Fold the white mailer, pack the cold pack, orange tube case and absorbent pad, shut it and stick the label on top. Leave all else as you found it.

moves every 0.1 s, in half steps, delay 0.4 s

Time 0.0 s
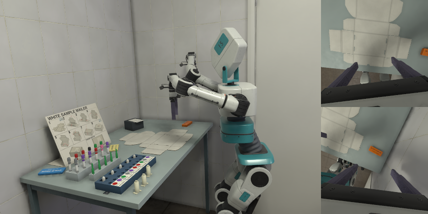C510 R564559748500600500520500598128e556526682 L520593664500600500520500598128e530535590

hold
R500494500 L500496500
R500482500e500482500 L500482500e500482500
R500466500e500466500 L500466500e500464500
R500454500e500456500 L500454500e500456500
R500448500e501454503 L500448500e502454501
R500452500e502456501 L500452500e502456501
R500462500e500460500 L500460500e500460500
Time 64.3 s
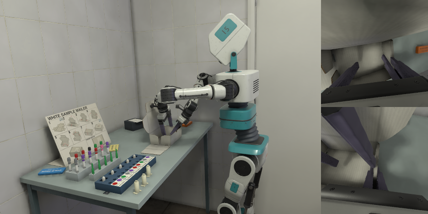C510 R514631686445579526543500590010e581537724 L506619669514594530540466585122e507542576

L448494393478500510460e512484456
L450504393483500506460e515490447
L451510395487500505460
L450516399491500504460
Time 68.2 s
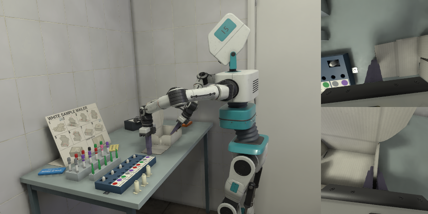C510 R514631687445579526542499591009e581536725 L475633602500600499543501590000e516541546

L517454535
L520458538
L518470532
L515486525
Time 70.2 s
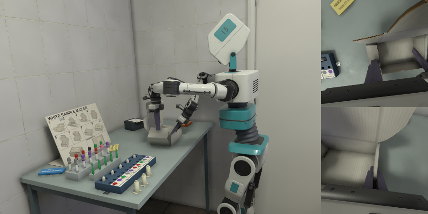C510 R514631686445580525542500591009e581536724 L490605635501600502543498590000e511530562

L503520503509500494500
L503522503509500494500
L503524505509500496500
R500500500 L504524509507500496500
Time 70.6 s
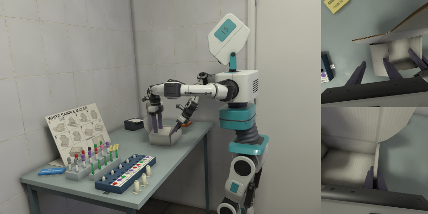C510 R514631686445579525542500591009e581536724 L490607635504599511542489590075e511533558

L505524513507502496500
L505524513507502496500
L503516505
hold
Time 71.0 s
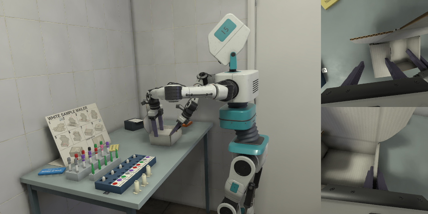C510 R514631686445579525542500591009e581536724 L491612637508598518542480589080e512536555

hold
L508500516500500500472
L516502531499500502470e493490520
L510510524500500515500
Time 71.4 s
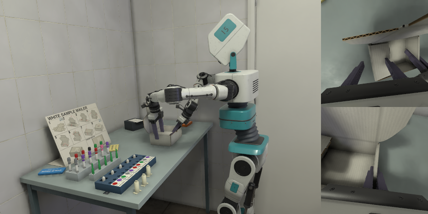C510 R514631686445579525542500591009e581536724 L492616639511597522542475587080e512538555

L500518508500500525474
L498524499499498529500
L498524499500498531486
L497522495498498532500
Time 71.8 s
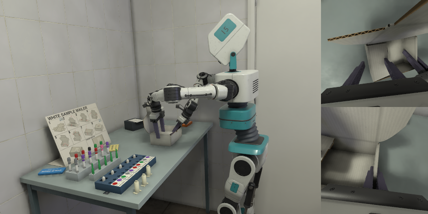C510 R514631686445580525542500591009e581536724 L494616643508597522542477588064e511538557

L499524494500496531493
L496528493501496529496
L497528495502498526496
L497526495505496528497
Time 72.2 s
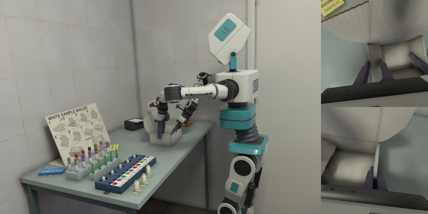C510 R514631687445579526543500590009e581536724 L493620642488597521545486588036e512537556

L496522493505496528484e497518505
L493514487506498525500e500514494
R500500500500500498517 L492506485510500522490
L493504487505498513472
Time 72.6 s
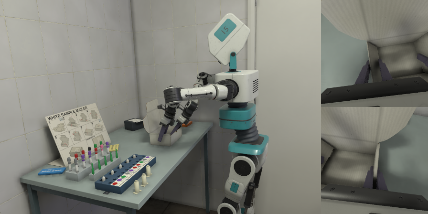C510 R514631686445580526543500590009e581536724 L492625641463590521544497590032e512540556

L494502491
hold
hold
hold
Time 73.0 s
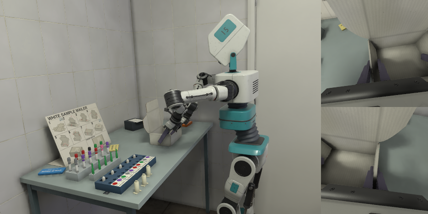C510 R514631686445580526542500591009e581536724 L492627640446580527544499590021e512544554

hold
hold
R500494500
R500458500
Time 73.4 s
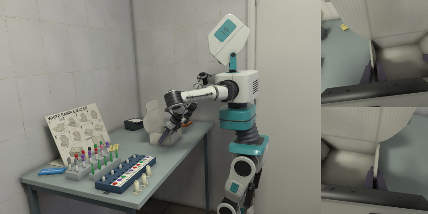C510 R514631686445580526543500590009e581536724 L491627639446580526543499590015e512544554

R498420500e512446507
R495404495497500497500e517436508
R492410485492500492540e518446508
R482440463480496478540
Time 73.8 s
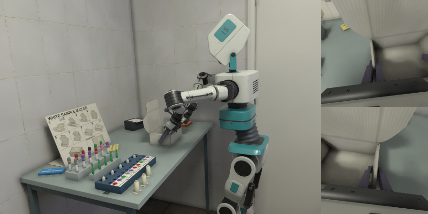C510 R514629686446580526543500591026e581536724 L491627639446580526543500590009e512544554

R472466439466494465540
R465484426458492463540
R464496422456490466540
R457516420452492473540
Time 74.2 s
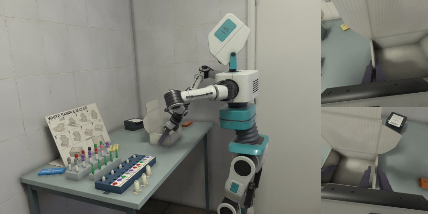C510 R513610684450584521542502591026e585524727 L491627639445580526543500590009e512544554

R449532420450494484535
R449548428459496492500
R457554437468498498500e479566448
R474546461484498500500e488542462
